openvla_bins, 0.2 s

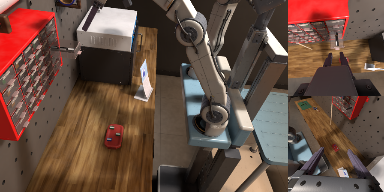R 103 -459 1070, -52 85 7, -75 -49 45, 80. L -202 -250 819, -54 61 58, 6 -66 75, 24. Camera 1129, 10 -75 -66

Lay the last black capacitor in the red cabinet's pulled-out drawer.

128 128 128 128 128 128 255 131 127 127 129 127 129 78
